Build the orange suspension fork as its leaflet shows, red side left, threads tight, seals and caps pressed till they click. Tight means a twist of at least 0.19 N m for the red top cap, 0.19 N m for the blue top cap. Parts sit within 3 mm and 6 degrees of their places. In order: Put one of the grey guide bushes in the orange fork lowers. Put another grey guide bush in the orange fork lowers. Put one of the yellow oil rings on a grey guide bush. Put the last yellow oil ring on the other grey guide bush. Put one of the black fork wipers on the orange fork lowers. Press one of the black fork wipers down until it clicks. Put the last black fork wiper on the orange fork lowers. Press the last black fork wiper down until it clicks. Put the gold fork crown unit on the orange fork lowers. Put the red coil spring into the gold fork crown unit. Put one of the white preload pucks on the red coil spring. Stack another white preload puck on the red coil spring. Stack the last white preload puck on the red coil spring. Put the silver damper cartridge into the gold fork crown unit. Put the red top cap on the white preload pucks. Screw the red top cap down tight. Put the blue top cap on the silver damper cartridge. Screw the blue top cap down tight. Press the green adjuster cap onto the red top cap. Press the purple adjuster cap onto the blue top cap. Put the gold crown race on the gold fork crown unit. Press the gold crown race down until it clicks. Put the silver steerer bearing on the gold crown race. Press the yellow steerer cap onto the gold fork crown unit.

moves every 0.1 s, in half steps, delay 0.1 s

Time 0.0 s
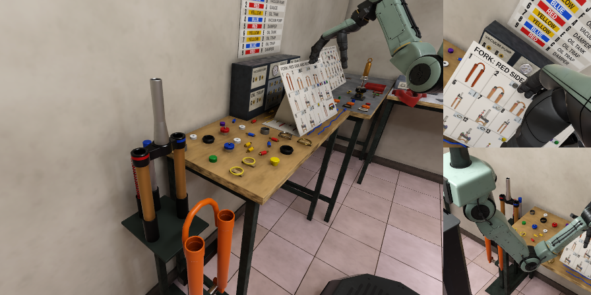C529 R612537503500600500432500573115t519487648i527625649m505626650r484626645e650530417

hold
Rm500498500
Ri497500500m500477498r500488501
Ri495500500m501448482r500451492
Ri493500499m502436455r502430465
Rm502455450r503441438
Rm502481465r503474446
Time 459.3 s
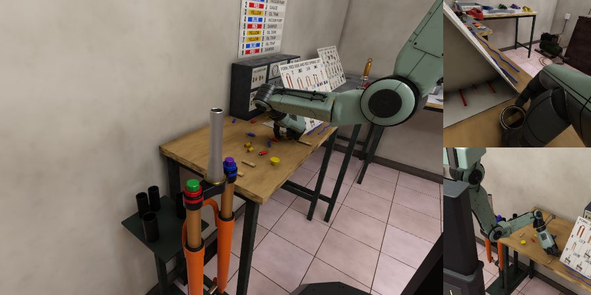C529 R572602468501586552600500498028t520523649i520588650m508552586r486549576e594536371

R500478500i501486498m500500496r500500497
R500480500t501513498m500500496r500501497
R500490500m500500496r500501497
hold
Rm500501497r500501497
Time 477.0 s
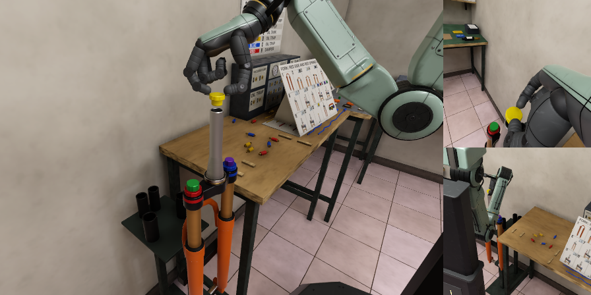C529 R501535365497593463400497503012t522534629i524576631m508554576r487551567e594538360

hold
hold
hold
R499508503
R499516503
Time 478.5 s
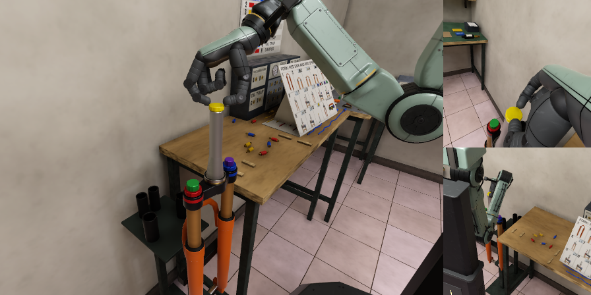C529 R501541365496593463400497503012t522534629i524576631m508554576r487551567e597538358

R498512501
R500514500
R500518500
hold
R497516499
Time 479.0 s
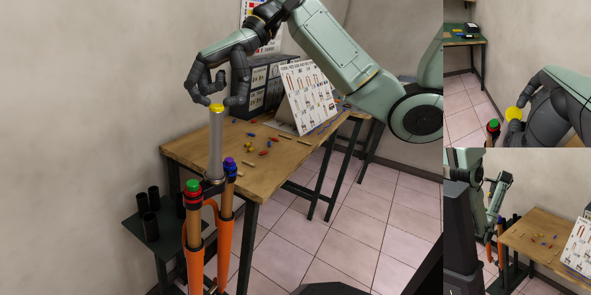C529 R501542365496593463400496502012t523534629i524576631m508554576r487551567e598538358

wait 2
R499508498
R499500498
R497496499
R497494499
R499494498
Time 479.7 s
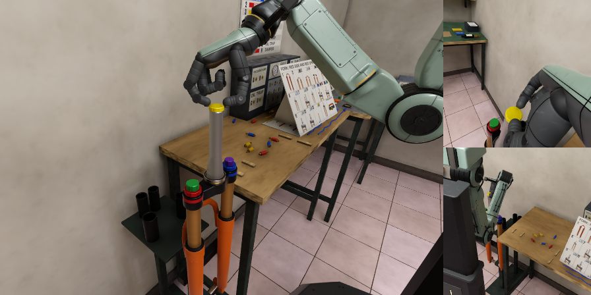C529 R501541365497593463400497503012t522534630i524576631m508554576r487551567e598538358

R500494500
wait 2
Rt500508497i501492496
Rt500503499i500497499
Rt500499500i500501500
R500496500
Rt501499500i500502500
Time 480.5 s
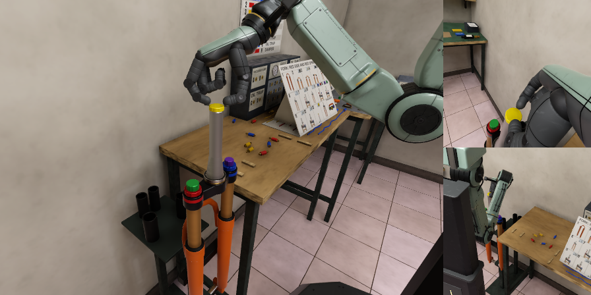C529 R501541365496593463400497503012t522533630i523576632m508554576r487551567e597538358

Rt501498500i500504500m500499503r500499502
Rt500495499i499507499m500499507r500498506
Rt500492501i499509499m500498509r500499508
Rt499491501i499509499m500499508r500499507
Rt496490507i498510504m500500506r500499506
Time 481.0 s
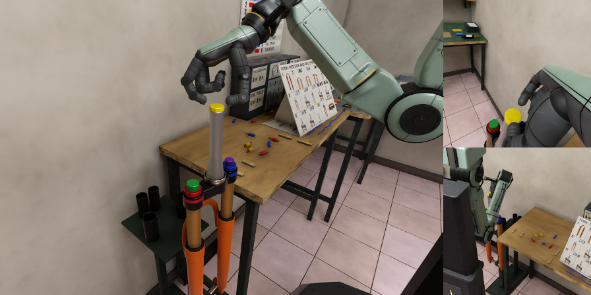C529 R501540365496593463400497503025t522525630i522586631m508552585r487550575e597538358

Rt496490512i497510510r500499504
Rt498490515i498509514m500501502r500499503
Rt501494511i499504511
Rt501498505i500502507r500500501
Rt501501501i500502503
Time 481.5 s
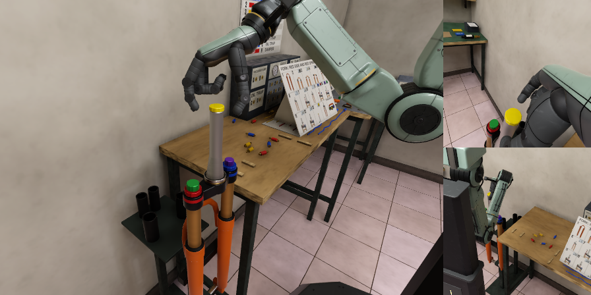C529 R501541365496593463400497503045t520512648i519599647m508553589r487548580e597538358

hold
Rt500499500
hold
R500498500
R500494500
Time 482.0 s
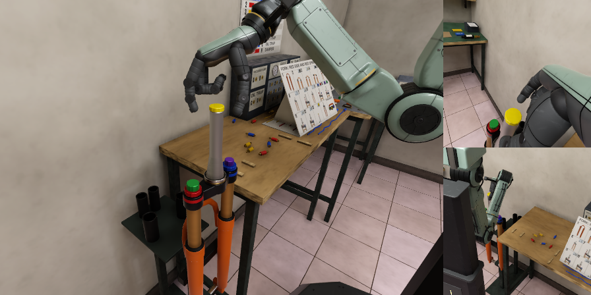C529 R501540365496593463400497503046t520512648i519600648m508553589r487548580e597538358

R500488500
R502476499
R506464499
R518460499
R532460501
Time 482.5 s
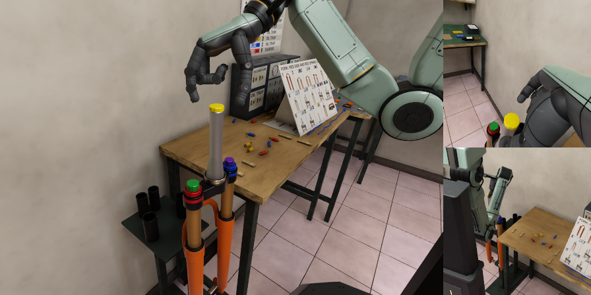C529 R503533365496593463400497503046t520512648i519600648m508553589r487548580e594538360

R546468500
R556476499
R567482498
R572490498
R545496499
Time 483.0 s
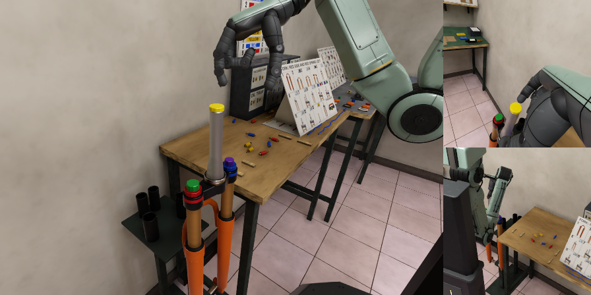C529 R517527365496593463400496503046t520512648i519600648m508553589r487548580e599538359

R513500500
hold
R498502501
hold
Rt500497500i500504501
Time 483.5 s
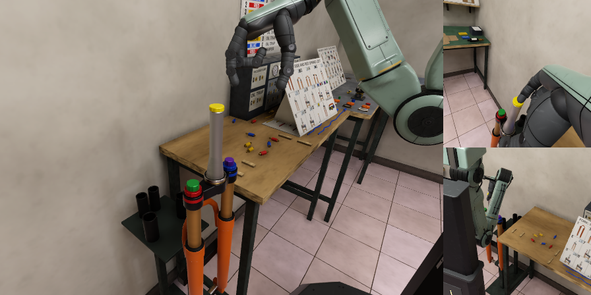C529 R521527364496593463400497503046t520512648i519600648m508553589r487548580e602539357

Rt500490501i500512502
Rt500482501i500515502
Rt500481500i500518499
Rt500486499i500512498
hold
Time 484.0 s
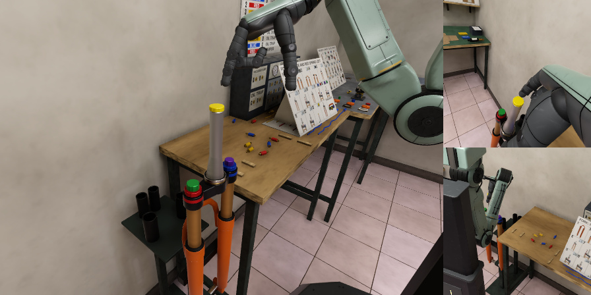C529 R521527364496593463400497503076t520491648i519621649m508553589r487548580e602539357

hold
hold
R485500492502500499500t500501500i500494501
R468502483504498500500t500504501i500490501
R466512471516496500500t500508501i500488501
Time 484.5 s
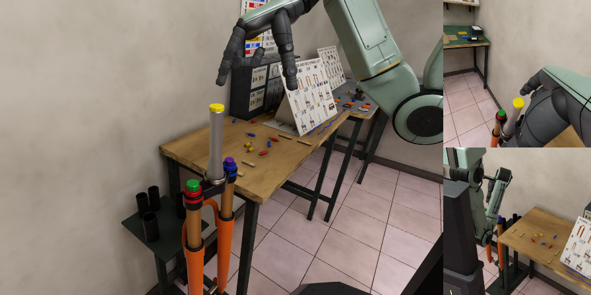C529 R518527363497593464400498502077t520489648i519618650m508553589r487548580e600539358

R469524460530494500500t500510501i500489501
R474532455535492502500t500511500i500490500
R478536455535492502500t499510500i500490500
R482538458535492502500t500510500i500490500
R485540460536492503500t500510500i500489500
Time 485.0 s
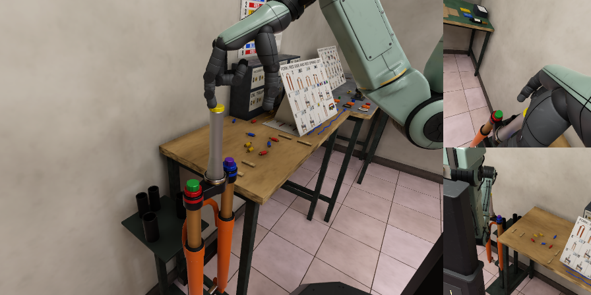C529 R510536353499600494400499494053t519505649i519601650m508553589r487548580e602539353

R490544460537492505500t500511500i500489500
R493548461537492505500t500510500i500489500
R493554463540490506500t500510500i500494500
R495562466542490507500t500510500i500495500
R494570467542490507500t500510500i500496500
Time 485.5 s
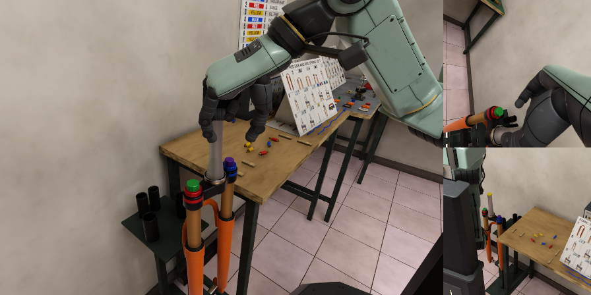C529 R508548345495596528401499486032t519520649i519588650m508553589r487548580e609539352

R493582470545488508500t500501499i500495499
R492594473547486511500t500499500i500499500
R493600479545488512500t500501500i500499500
R491600487542488511500i500499500
R487598493538488511500t500501500i500499500
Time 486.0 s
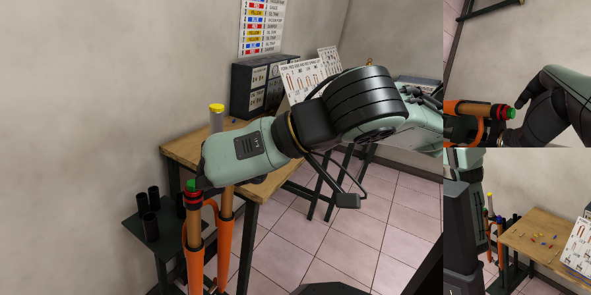C529 R504574339482571568403500475024t519526649i520584650m508553589r487548580e616539355

R486596496533490510500t500503500
R486590499528492510500t500506499i500495499r500500499
R483584502524492507500t500501500i500499500r499500500
R484580504522494506500t500501500i500501500r499500500
R487574505517496507500t500499500r500500501
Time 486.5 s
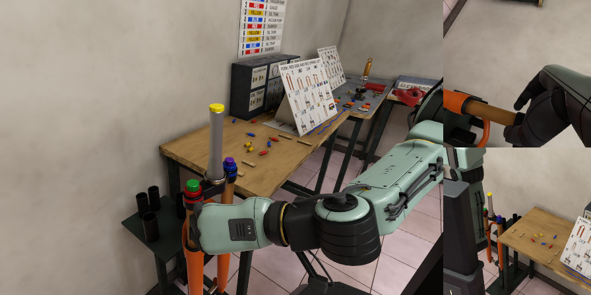C529 R500597339472547583405500468020t519529649i520583650m508553589r486548580e610539351

R487566505514496506500r501500500
R486562503514494504500
R488558502511496503500
R487554500506498503500
R487552498503498501500
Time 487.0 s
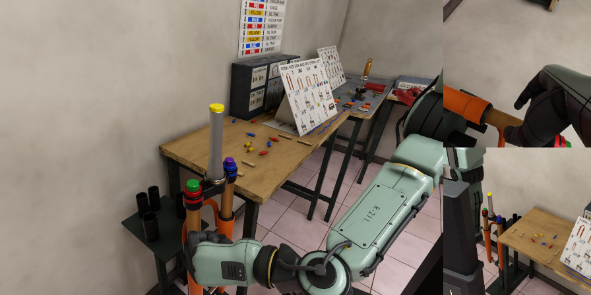C529 R496612340467535588406500465020t519529648i520584650m508553589r487548580e601539345

R490542499502498499500
R496520500500500500500
R500504500
hold
hold
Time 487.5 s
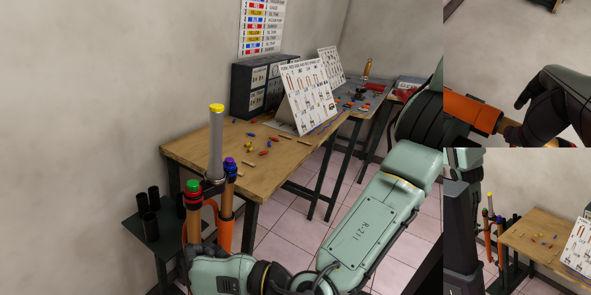C529 R494619340466534588407500464021t519529648i520584650m508553589r487548580e592537339

hold
R493500513
R489500526
R488500532
R488500532
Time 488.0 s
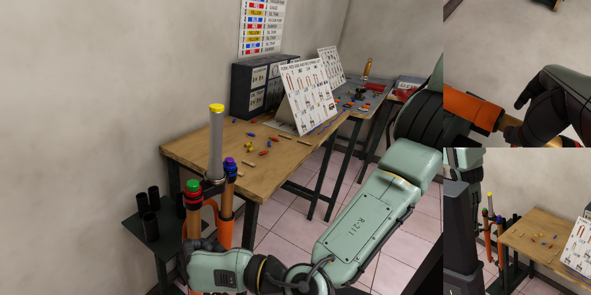C529 R492619345467534588407500464021t519529648i520584650m508553589r487548580e593537341

R488500529
R490500524
R495504516
R498510508
R499514503
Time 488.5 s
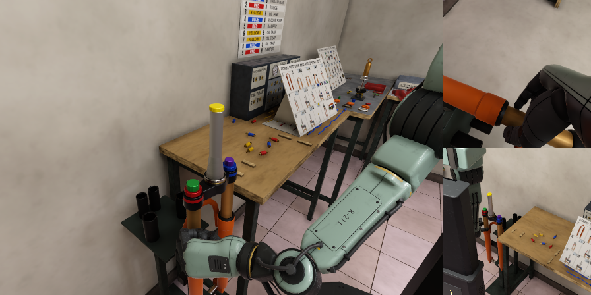C529 R490621350466534588407500464021t519529648i520584650m508553589r487548580e592537342

R498514501
R500516500
R500514500
hold
R500504500
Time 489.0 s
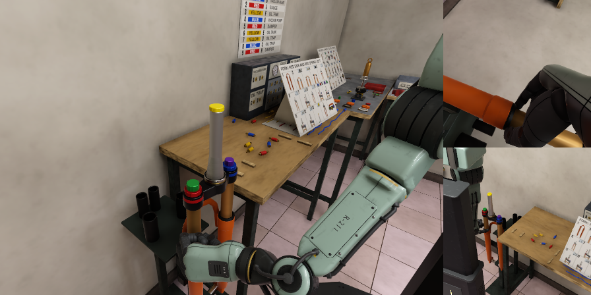C529 R490624350466534588407500464022t518527648i520584650m508553589r487548580e588536340

Rt502507499i500494499m500500499r500500499
Rt502512498i501489498m500500496r500500496
R500500500t503516497i502486497
R500492500t504514498i502489498m500500496r500500496
R502484499t504510499i501492499m500500496r500500497
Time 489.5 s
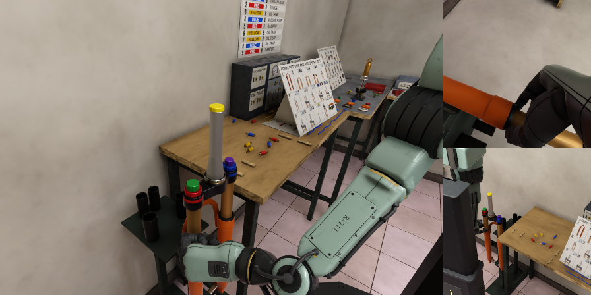C529 R490623350466534588407500464017t517530648i520581649m508553585r487548576e588536340

R503478496t502506499i500497499m500500496r500500497
R502478492t499503499i500499499m500500496r500500497
R507486480t498499500i500502500m500500496r500501497
R511494469t498497500i499503501m500500501r499501500
R515500460m500500505r500500503
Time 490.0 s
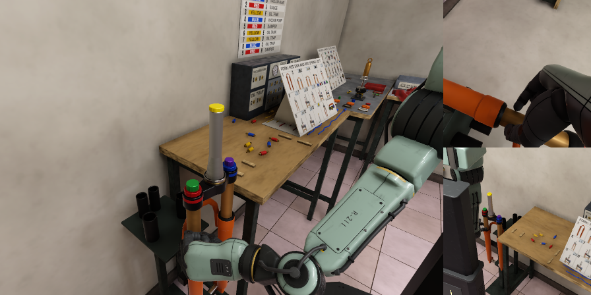C529 R492619346466534588407500464017t519531648i520582650m509553579r487549571e593537341

R517502455t500497500m499499509r500499507
R512500471i500501500m499500506r500499507
R504500491m500499504
Rm500501503
hold
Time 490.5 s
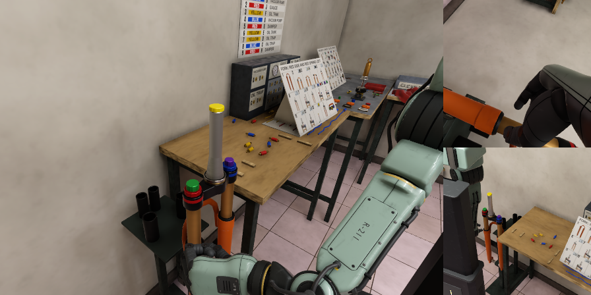C529 R494619340466534588407500464021t519528648i520584650m508552589r486548579e592537339

R499500503
R496500514
R491500525
R488500533
R487500534
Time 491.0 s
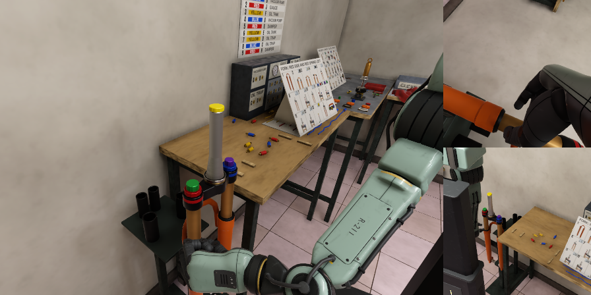C529 R492619345467534588407500464021t519528648i520584650m508553590r486548579e593537341

R488500529
R490500524
R494504514
R498508508
R499512503
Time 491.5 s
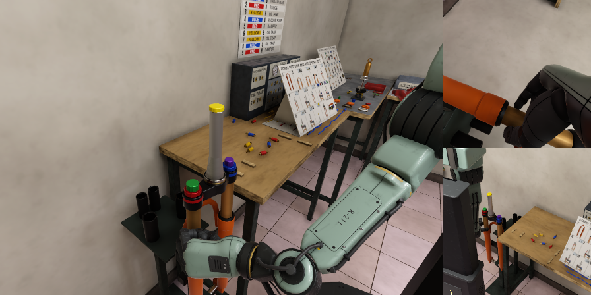C529 R490620350467534588407500464021t519528648i520584650m508553590r486548579e593537342

R498514501
R500514500
R500514500
R499512498
R500510500
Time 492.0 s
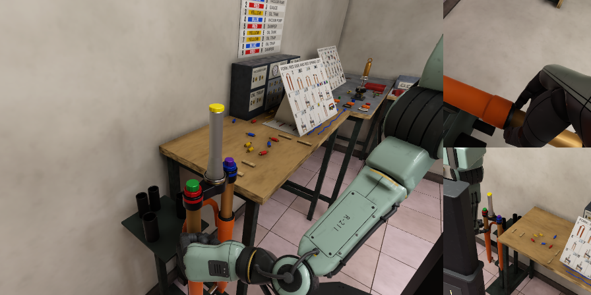C529 R490624350466534588407500464023t518527648i520584650m508553590r486548579e587536339

Rt502502501
R500504500t503502500i500498499
Rt503507499i501493499m500500498r500500499
Rt503511498i501489498m500499496r500500496
Rt503517497i502484497
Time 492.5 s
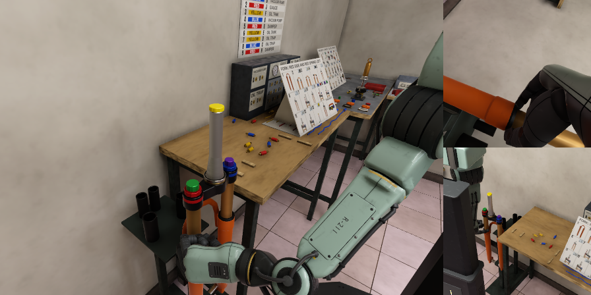C529 R490625350466534588407500464023t517526649i520584650m508553589r486548579e586536339

R501506502t505526493i504475493m500500496r500500496
R501508502t505528492i504474492m500500496r500500497
Rt506526493i504476493m500500496r500500497
R503510501t509520495i503480494m500500496r500501497
R503510501t509517497i503483496m500500496r500501497
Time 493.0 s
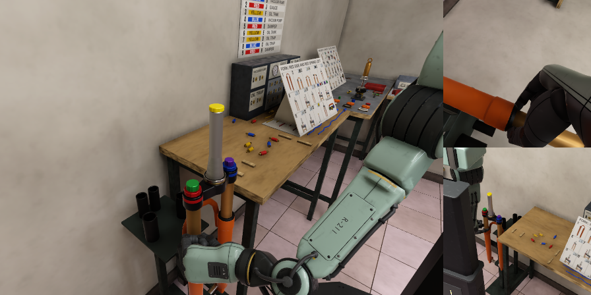C529 R490624350466534588407499464017t514530648i520581650m508552582r486549572e585535338

Rt509515498i502486497m500500496r500501497
R504508503t507510499i501490498m500500498
R504498503t502504499i500496499m500500501r500500501
R502486504t500500499i500500499m500500503
R501478502t499499500
